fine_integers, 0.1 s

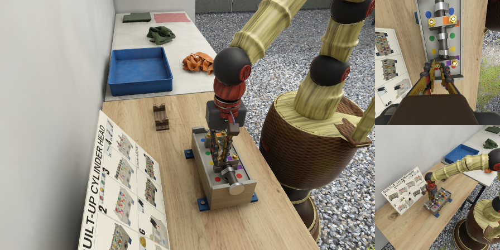R 524 251 160, 0 0 -100, -100 8 0, 14. Base. Camera 713 703 659, -16 -76 -63, -98 19 1
52401,25145,15973,21298,-23094,-31,1366,0,0,0

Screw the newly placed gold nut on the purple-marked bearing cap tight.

52365,25113,15993,21260,-23101,-28,2382,4,-6,-1
